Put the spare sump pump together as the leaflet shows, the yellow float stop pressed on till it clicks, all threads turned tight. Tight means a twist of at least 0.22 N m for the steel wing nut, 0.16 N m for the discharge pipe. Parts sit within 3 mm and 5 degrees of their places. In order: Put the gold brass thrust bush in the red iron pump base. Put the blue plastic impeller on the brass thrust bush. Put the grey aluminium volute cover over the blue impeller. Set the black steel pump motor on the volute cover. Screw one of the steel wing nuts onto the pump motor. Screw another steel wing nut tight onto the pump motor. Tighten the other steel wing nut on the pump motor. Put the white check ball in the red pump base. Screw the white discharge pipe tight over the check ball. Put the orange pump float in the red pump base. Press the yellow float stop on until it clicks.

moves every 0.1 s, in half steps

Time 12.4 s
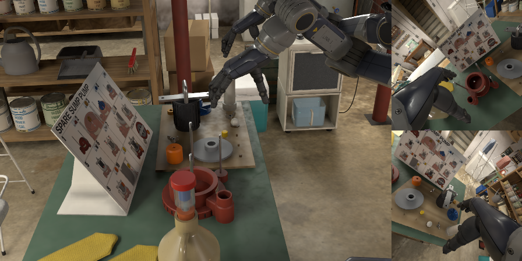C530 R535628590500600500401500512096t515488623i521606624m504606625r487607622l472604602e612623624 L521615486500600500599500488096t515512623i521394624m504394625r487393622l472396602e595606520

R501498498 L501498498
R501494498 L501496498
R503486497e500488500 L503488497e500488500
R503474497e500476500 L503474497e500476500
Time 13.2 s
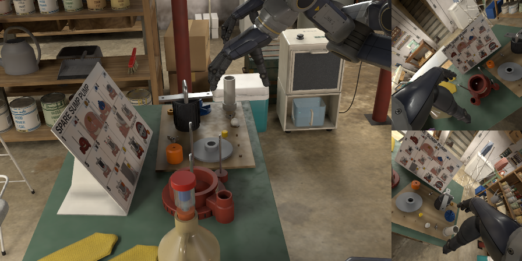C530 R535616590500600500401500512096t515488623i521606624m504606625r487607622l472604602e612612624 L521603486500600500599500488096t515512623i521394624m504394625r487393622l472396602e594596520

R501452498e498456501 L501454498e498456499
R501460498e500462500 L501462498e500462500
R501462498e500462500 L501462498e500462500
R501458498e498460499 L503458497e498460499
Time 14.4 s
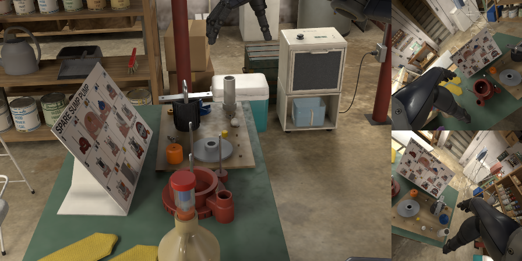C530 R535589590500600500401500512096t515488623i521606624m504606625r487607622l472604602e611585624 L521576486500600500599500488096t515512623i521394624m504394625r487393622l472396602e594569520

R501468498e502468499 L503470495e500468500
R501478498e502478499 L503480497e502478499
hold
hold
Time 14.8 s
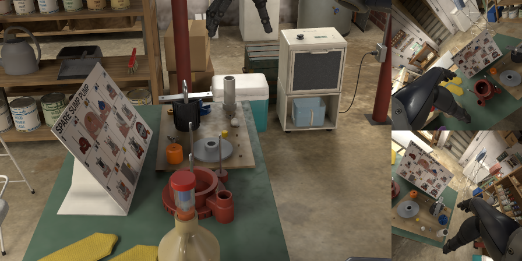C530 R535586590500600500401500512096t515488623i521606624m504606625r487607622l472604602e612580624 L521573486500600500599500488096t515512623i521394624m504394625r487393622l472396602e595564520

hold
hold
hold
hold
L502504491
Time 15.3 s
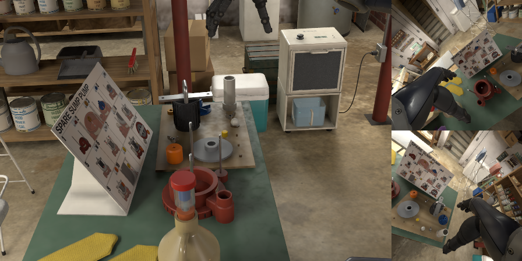C530 R534586590500600500401500512096t515488623i521606624m504606625r487607622l472604602e612580624 L521573486500600500599500488096t515512623i521394624m504394625r487393622l472396602e595564520

L498520478504502499500e480514487
L493540460506504498500e467528478
L491558438508504498500e455542467
L494570419508504500500e448554454
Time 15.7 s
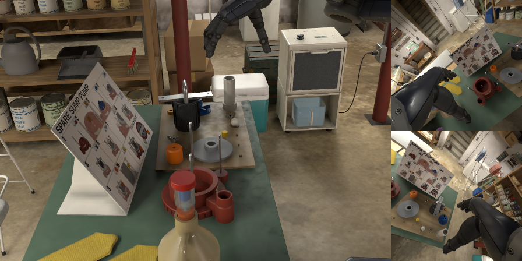C530 R534586590500600500401500512096t515488623i521606624m504606625r487607622l472604602e612580624 L519583476502600504599499485096t515512623i521394624m504394625r487393622l472396602e588570516

L501578400509504504500e444562441
L511582383510504506500e443568429
L524580371507502510500e448574417
L540574362504498515500e458578410
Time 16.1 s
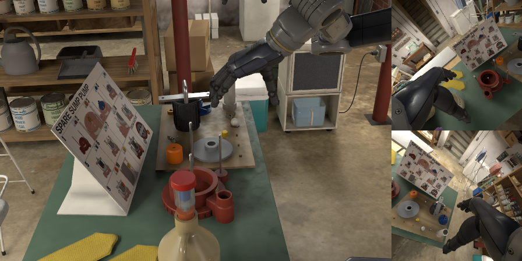C530 R534586590500600500401500512096t515488623i521606624m504606625r487607622l472604602e612580624 L522601450496599510598506483096t515512623i521394624m504394625r487393622l472396602e576585501

L554566360500496521500e471576406
L566556365496496522500e482570407
L574544379491496519500e492564413
L577532397486494518500e504556424
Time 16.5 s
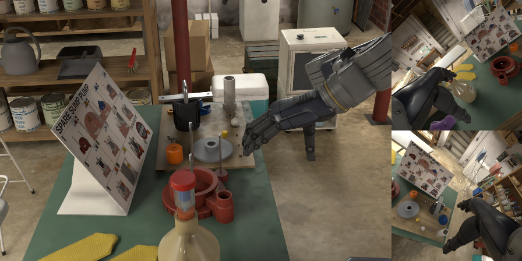C530 R534586590500600500401500512096t515488623i521606624m504606625r487607622l472604602e612580624 L536612422480598505597520486096t515512623i521394624m504394625r487393622l472396602e572600481

L570524418485494515500e510546439
L559516438486494510500e510534454
L542510459490496507500e508522469
L525504478e506512484
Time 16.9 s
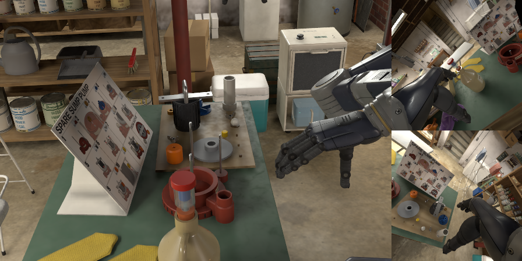C530 R535585590500600500401500512096t515488623i521606624m504606625r487607622l472604602e612580624 L546616410473596495596527487096t515512623i521394624m504394625r487393622l472396602e574608470

L510500493498500501500
hold
hold
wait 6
Rr500497501
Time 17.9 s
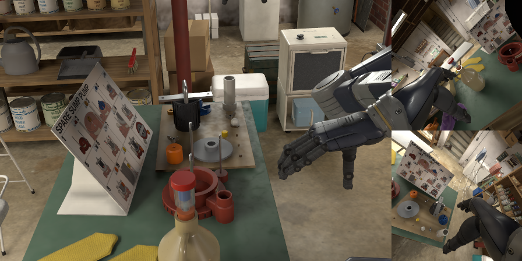C530 R534585590500600500401500512096t515488623i521606624m504606625r487607622l472604602e612580624 L547616410473596495596526487096t515512623i521394624m504394625r487393622l472396602e574608469

Ri501500500m501500500r500476499l501488505
Ri502500500m502500500r501442481l505457504
Rr502440455l507437481
Ri502500500r502462451l505450456
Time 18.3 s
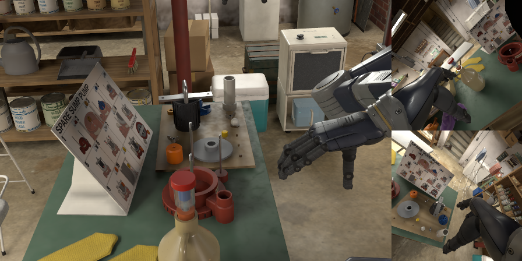C530 R534585590500600500401500512096t515488623i523605624m506606625r488551603l476561605e612580624 L547615410473596495596526487096t515512623i521394624m504394625r487393622l472396602e574608469

Rr501489467l503477458
Rr501499488l501498477
Rl500502493
Rr501500498l500501496 B501500502
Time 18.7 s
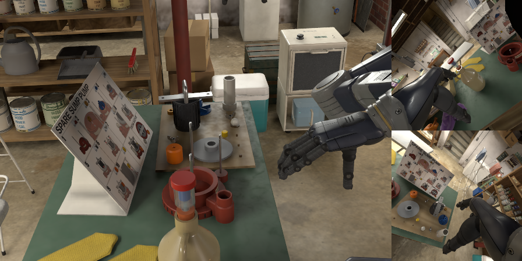C530 R534585590500600500401500512096t515488623i524605624m506606625r490540570l479539563e612580624 L547615410473596495596526487096t515512623i521394624m504394625r487393622l472396602e574608469

Rr500500498 B508499510
Rr500500496 B520498524
Rl500500499 B532497538
L489504498 B540496549
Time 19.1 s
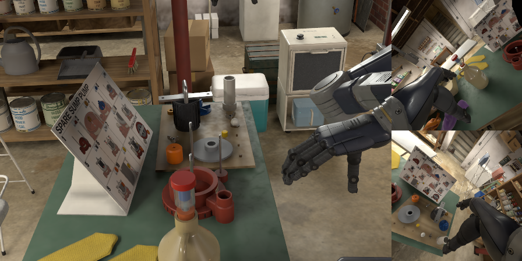C530 R523585584499600500400499505096t515488623i524605624m506606625r490540566l478539560e596580622 L547615404473596493596527493096t515512623i521394624m504394625r487393622l472396602e569608466

B545496555
B546496556
B544497553
B537497546
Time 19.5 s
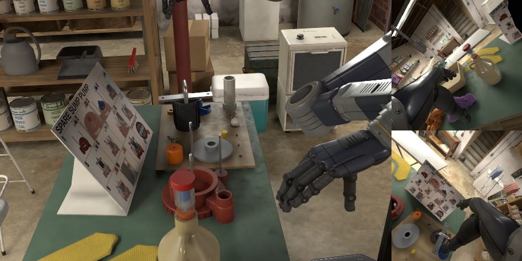C530 R489586564501600500401501489096t515488623i524605624m506606625r490540566l478539560e558580614 L543616391475596489596526509096t515512623i521394624m504394625r487393622l472396602e557608455

B528497535
B516498521
hold
hold
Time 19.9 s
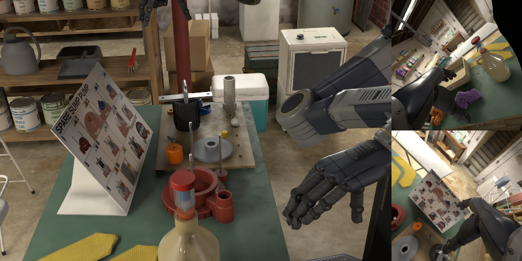C530 R478586553500600500402500482096t515488623i524605624m506606625r490540566l478539560e543580609 L544616384476596487595526516096t515512623i521394624m504394625r487393622l472396602e553608449

hold
hold
hold
hold
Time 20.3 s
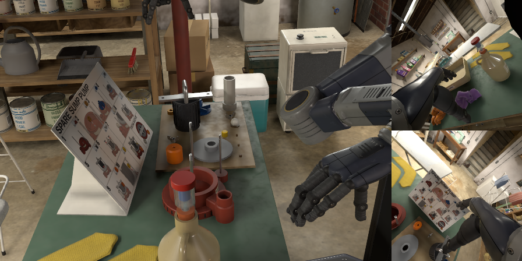C530 R479585554500600500402500482096t515488623i524605624m506606625r490540566l478539560e543580609 L545615385475596487595527516096t515512623i521394624m504394625r487393622l472396602e553608450

hold
hold
hold
R504498500 L504498500 E494501
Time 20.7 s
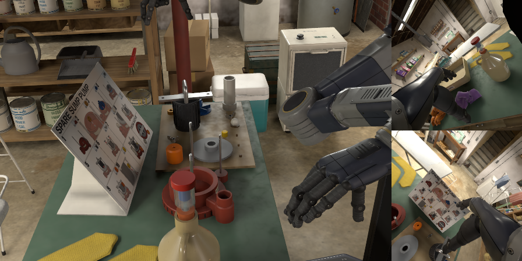C530 R479585553500600500402500482096t515488623i524605624m506606625r490540566l478539560e543580609 L545615385476596487595526516096t515512623i521394624m504394625r487393622l472396602e553608450

E473506
E443513
E416520
E407522
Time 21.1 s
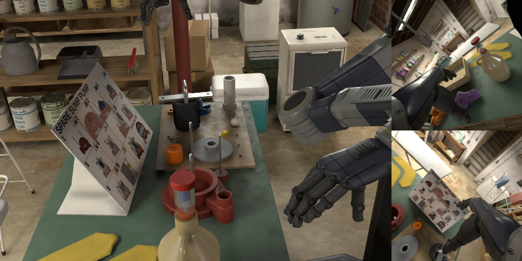C530 R479586553500600500402500482096t515488623i524605624m506606625r490540566l478539560e543580609 L545615385476596487595526516096t515512623i521394624m504394625r487393622l472396602e553608450

E419519
E449512
hold
hold
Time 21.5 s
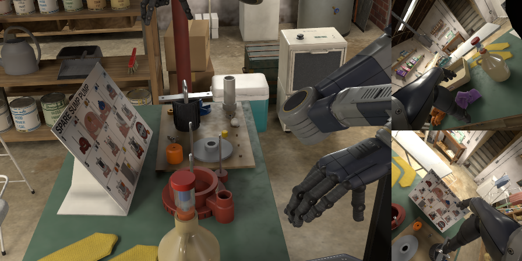C530 R479586553500600500402500482096t515488623i524605624m506606625r490540566l478539560e543580609 L545615385476596487595526516096t515512623i521394624m504394625r487393622l472396602e553608450

hold
hold
hold
hold
R502514513t500505501i500492501m500495500
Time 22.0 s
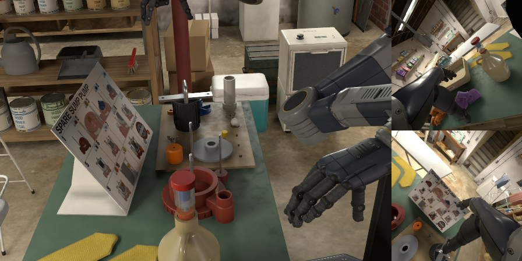C530 R479586554500600500402500482096t515488623i524605624m506606625r490540566l478539560e543580609 L545615385476596487595526516096t515512623i521394624m504394625r487393622l472396602e553608450

R500534527500498500500t500512501i500485501m500488500
R497556544i500486501m500488500
R494570556500496500500t500513500i500489500m500488500
R494578561t500513500i500489500m500488500e555552513
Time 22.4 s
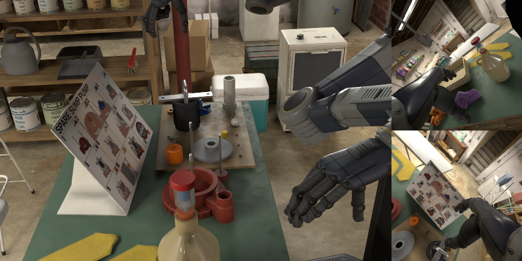C530 R477599564501600500402500479072t515503624i524588626m506591625r490540566l478539560e551589611 L545615385476596487595526516096t515512623i521394624m504394625r487393622l472396602e553608450

R493582563501496502500t500514500i500490500m500488500e558552510
R493582563t500513500i500490500m500488500e553548503
R493582563500496500500t500504500i500495500m501494500e548544499
R493582563t500503500i500496500m501495500e544540494
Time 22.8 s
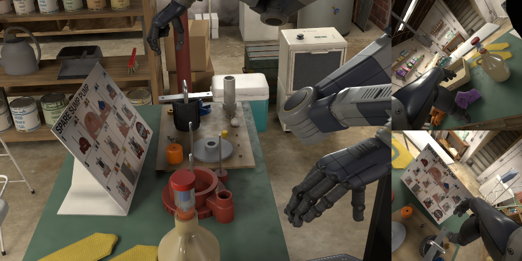C530 R475618578500600500403500477048t515515624i524577626m506579625r490540566l478539560e563600613 L545615385476596487595526516096t515512623i521394624m504394625r487393622l472396602e553608450

R493582563500498500500t500503500m500496500e539536492
R495582563500496500500t500505499i500496499m500497499l501500499e531530491
R492580562501496502500t500502500i500499500m500498500l501500500e527526491
R492580562501496502500t500505499i500497499m500497499l500500499e520522490
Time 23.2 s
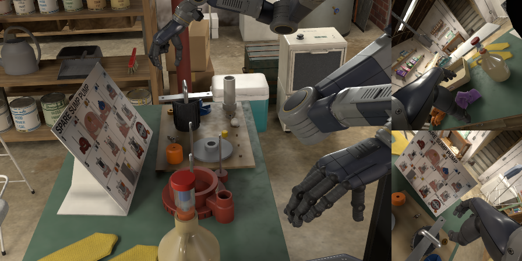C530 R473636592500600500403500474041t515519624i524574625m506575625r490540566l479539559e570607611 L545615385476596487595526516096t515512623i521394624m504394625r487393622l472396602e553608450

R495582563t500499500i500501500m500500501l500500501e513518489
R494582561500496500500e506514490
R494584556t500498501e499510489
R494586552501496502500
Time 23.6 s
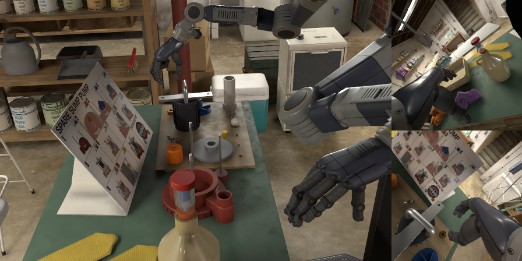C530 R471655605501600499404501472042t515518624i524575625m506575626r490540566l479539560e572610609 L545615385476596487595526516096t515512623i521394624m504394625r487393622l472396602e553608450

R496588546
R497590530l500500499
R500586513
R502568504
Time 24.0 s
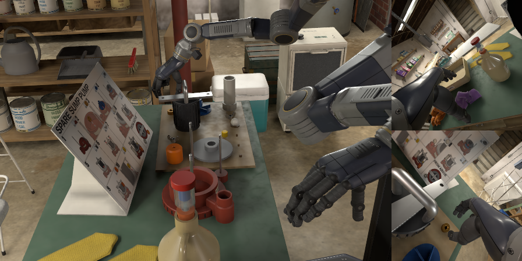C530 R470674611501600500404500471041t515518625i524575625m506575626r490540566l479539559e569613604 L545615385476596487595526516096t515512623i521394624m504394625r487393622l472396602e553608450

R503546501
R502520499
R504504498
hold
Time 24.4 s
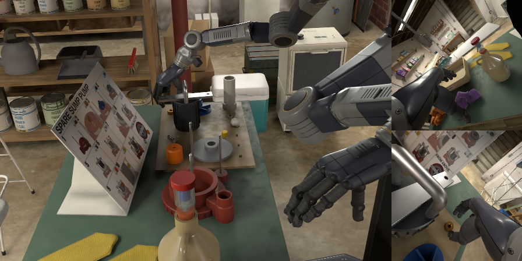C530 R470679611500600500404500471041t515518625i524575625m506575626r490540566l479539559e568614603 L545615385476596487595526516096t515512623i521394624m504394625r487393622l472396602e553608450

hold
hold
R502498499
hold
R504496498
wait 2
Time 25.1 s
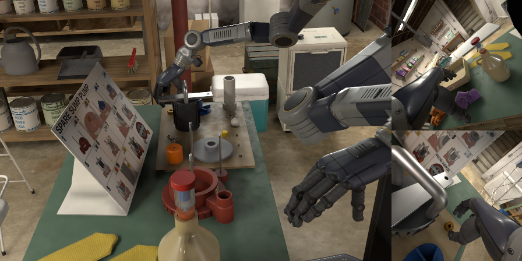C530 R470678611500600500404500471041t515518625i524575625m506575626r490540566l479539559e568614603 L545615385476596487595526516096t515512623i521394624m504394625r487393622l472396602e553608450

hold
R501516502
R501532506
R500538504
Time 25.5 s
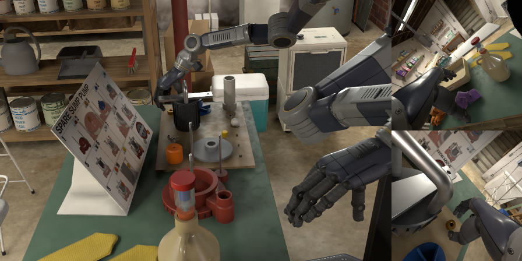C530 R470683612500600500404500471041t515518625i524575625m506575626r490540566l479539559e567615602 L545615385476596487595526516096t515512623i521394624m504394625r487393622l472396602e553608450

R501532502
R502518499
R504504498
hold
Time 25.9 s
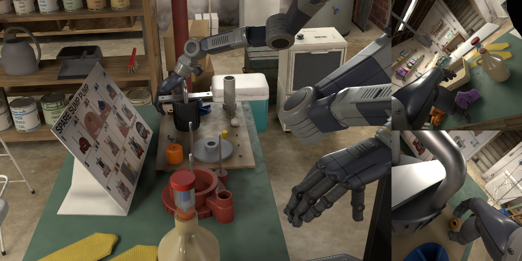C530 R470687612500600500404500471041t515518625i524575625m506575626r490540566l479539559e565615600 L545615385476596487595526516096t515512623i521394624m504394625r487393622l472396602e553608450

hold
R502498499t500505500i500496501m500495500
Rm500494500
Rt500505500i500495500m500494500
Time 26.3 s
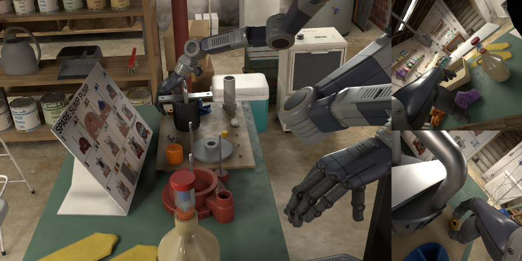C530 R470687612500600500404500471033t515523625i524572626m506571626r490540566l479539559e565615600 L545615385476596487595526516096t515512623i521394624m504394625r487393622l472396602e553608450

Rt500505500i500493500m500494500
Rt500505500i500493500m500494500
Rt500505500i500494500m500494500
Rt500505499i500493499m500494499
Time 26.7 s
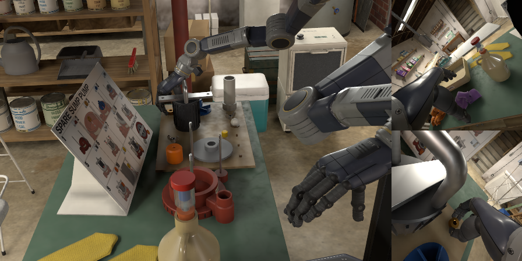C530 R470687612500600500404500471023t515527625i524565626m506564626r490540566l479539559e565615600 L545615385476596487595526516096t515512623i521394624m504394625r487393622l472396602e553608450

Rt500501499i500497499m500498499
Rt500506499i499496499m500497499
Rt501511497i499495498m500496498r500500498l500500498
Rt501514497m500495498r500500497l501500497
Ri499494499r500500497
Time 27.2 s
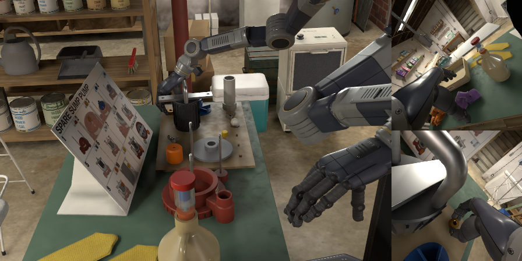C530 R470687612500600500404500471020t515528624i524563625m507563625r490540564l479539558e565615600 L545615385476596487595526516096t515512623i521394624m504394625r487393622l472396602e553608450

Ri499493498m499494498r500500497l501501497
Rr500500497
Rr500500497l500500498
R502494499r500500497l500500498e497494508
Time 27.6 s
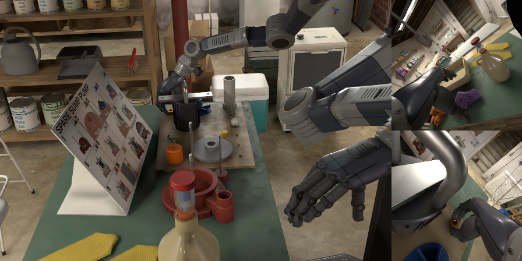C530 R470687612500600500404500471020t515528624i524563625m506563625r491540560l479540555e565615600 L545615385476596487595526516096t515512623i521394624m504394625r487393622l472396602e553608450

R502476499
R503454501m500495498r500501498l500501498
R503428501
R502406499
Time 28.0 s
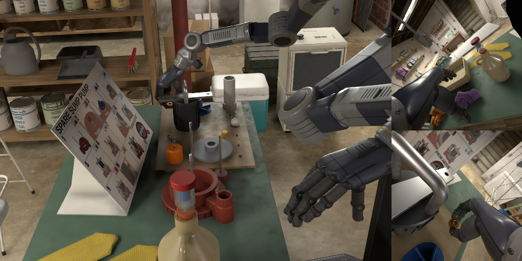C530 R470678613500600500404500471020t515528624i524563625m506563625r491540558l479540552e568614603 L545615385476596487595526516096t515512623i521394624m504394625r487393622l472396602e553608450

R501396497r499501499l500501499
R501394493e506472530
R497402475e500472527
R494414452t502512497r500501499
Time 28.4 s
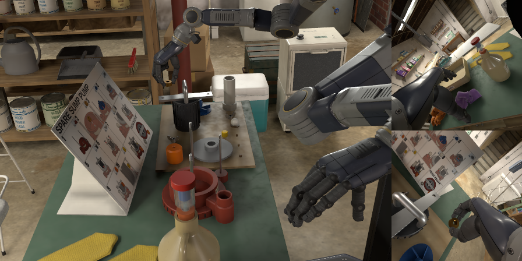C530 R470656610500600500404500471020t515528624i524563625m506563625r490541557l478541552e570609609 L545615385476596487595526516096t515512623i521394624m504394625r487393622l472396602e553608450

R490440425
R485466405
R483480397
R483484395t501513497r500502499e471498485
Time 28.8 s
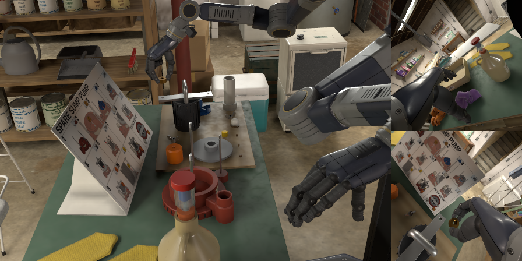C530 R466647591500600500404500471020t515528624i524563625m506563625r490542556l478541551e567609608 L545615385476596487595526516096t515512623i521394624m504394625r487393622l472396602e553608450

R485486396
R488486397
R493486394
R498484394e462498476
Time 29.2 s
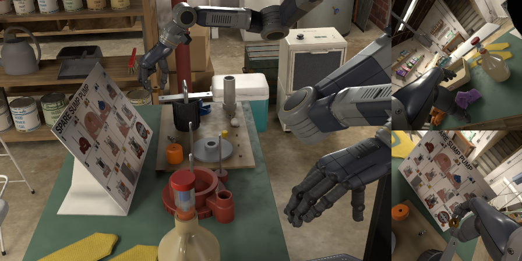C530 R463644569500600500404500471020t515528624i524563625m506563625r490543556l478541551e559609603 L545615385476596487595526516096t515512623i521394624m504394625r487393622l472396602e553608450

R505484395e465498477
R512484396e466500472
R521486396e469502468
R528486397e469502468
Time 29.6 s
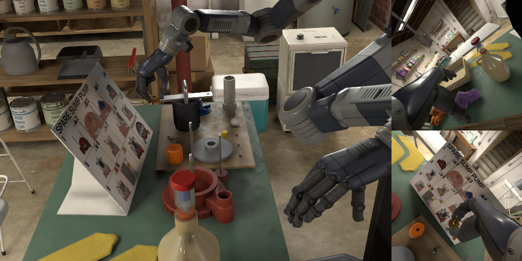C530 R465641546500600500404500471020t515528624i524563625m506563625r490543556l478541551e552609597 L545615385476596487595526516096t515512623i521394624m504394625r487393622l472396602e553608450

R533486399e471502467
R540484403
R545484405
R550486407
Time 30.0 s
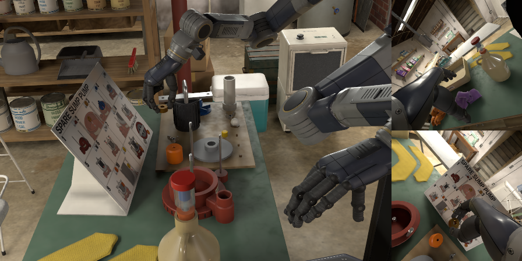C530 R473638524500600500404500471020t515528624i524563625m506563625r490543556l478541551e547610590 L545615385476596487595526516096t515512623i521394624m504394625r487393622l472396602e553608450

R554488409e472500460
R555488411e470496457
R555490411e471498450
R554500414e476500445
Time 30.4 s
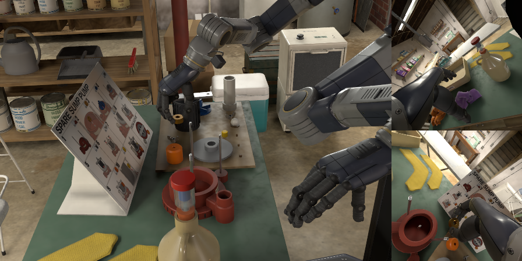C530 R484636504500600500404500471020t515528624i524563625m506563625r490543556l478541551e541610580 L545615385476596487595526516096t515512623i521394624m504394625r487393622l472396602e553608450

R544534430e492512455
R531568449e512524470
R519590475e528532484
R508600494e534532497
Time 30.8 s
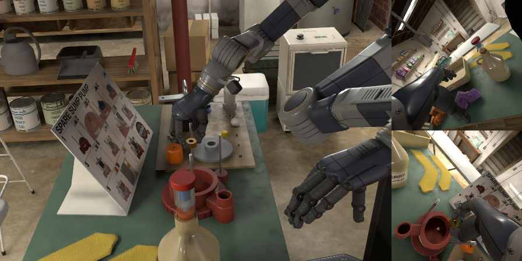C530 R491649492500600500404500471020t515528624i524563625m506563625r490543556l478541551e543615573 L545615384476596487595526516096t515512623i521394624m504394625r487393622l472396602e553608450

R502600504e533528500
R502590504e530524497
R503570501e522516496
R503546501
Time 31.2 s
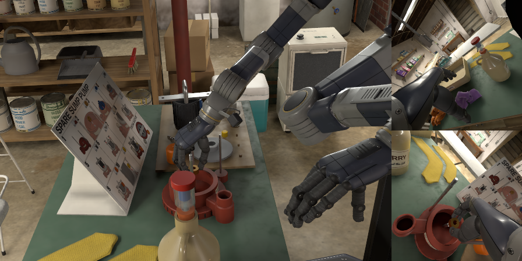C530 R491669492501600500404500471020t515528624i524563625m506563625r490543556l478541551e549620573 L545615385476596487595526516096t515512623i521394624m504394625r487393622l472396602e553608450

R501522502 L503500501
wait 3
R503498501
hold
R504498503
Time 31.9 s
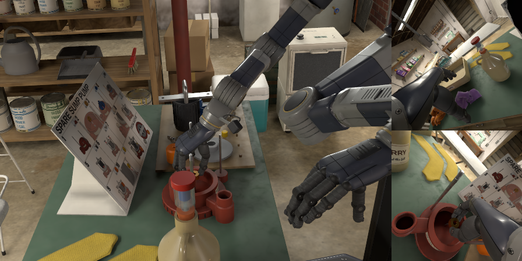C530 R491672492500600500404500471020t515528624i524563625m506563625r490543556l478541551e550621572 L545616385476596487595526516096t515512623i521394624m504394625r487393622l472396602e553608450

hold
hold
hold
R501502502
R500506500
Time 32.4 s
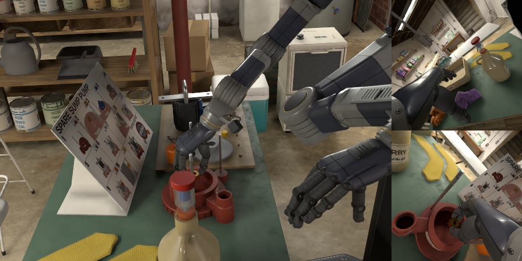C530 R491672492500600500404500471020t515528624i524563625m506563625r490543556l478541551e550621573 L545616385476596487595526516096t515512623i521394624m504394625r487393622l472396602e553608450

R498508501
R498508501
R501510502
R501510502
